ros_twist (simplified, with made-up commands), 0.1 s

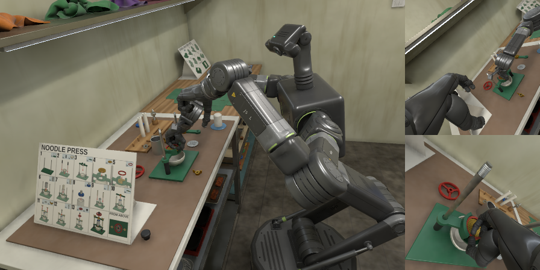R 571 -44 99, -1 0 -100, 86 -50 -1, 0, tips 17 35 107, 19 53 108, 7 44 68, -10 41 60, -21 41 54. L 440 236 384, 22 -20 -95, -71 64 -30, 66, tips 15 -6 124, 24 -87 125, 7 -88 125, -10 -41 66, -21 -39 60. Base. Camera 352 997 736, 8 -87 -48, -99 -4 -10

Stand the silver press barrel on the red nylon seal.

right_twist: {linear: {x: 0.000, y: 0.000, z: 0.000}, angular: {x: 0.00, y: 0.00, z: 0.00}}
right_gripper: {position: 0.007}
right_thumb: {thumb_x: 0.000, thumb_y: -0.026, thumb_z: 0.009}
right_index: {index_x: 0.000, index_y: 0.035, index_z: 0.000}
right_middle: {middle_x: 0.000, middle_y: -0.010, middle_z: 0.029}
right_ring: {ring_x: 0.000, ring_y: -0.010, ring_z: 0.020}
right_little: {little_x: 0.000, little_y: -0.010, little_z: 0.010}
left_twist: {linear: {x: 0.000, y: 0.000, z: 0.000}, angular: {x: 0.00, y: 0.00, z: 0.00}}
left_gripper: {position: 0.066}
left_thumb: {thumb_x: 0.000, thumb_y: 0.000, thumb_z: 0.000}
left_index: {index_x: 0.000, index_y: 0.000, index_z: 0.000}
left_middle: {middle_x: 0.000, middle_y: 0.000, middle_z: 0.000}
left_ring: {ring_x: 0.000, ring_y: 0.000, ring_z: 0.000}
left_little: {little_x: 0.000, little_y: 0.000, little_z: 0.000}
cmd_vel: {linear: {x: 0.000, y: 0.000}, angular: {z: 0.00}}
